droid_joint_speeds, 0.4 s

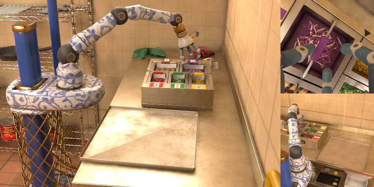R joints -32 52 -10 52 -3 53 115, 705 289 172, 42 2 -91, 6 -100 1, 50, tips 0 -33 146, 28 17 146, -28 16 146. Torso joints 583. Base. Camera 677 -1725 814, -13 91 -40, 99 14 -1

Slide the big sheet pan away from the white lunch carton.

[0.27, -0.66, 0.19, 1.02, 0.08, -0.34, -0.63, 0.65, 0.000, 0.000, 0.000, 0.000, 0.000, 0.000, 0.000, 0.000, 0.000, 0.000, 0.000, 0.000, 0.000]
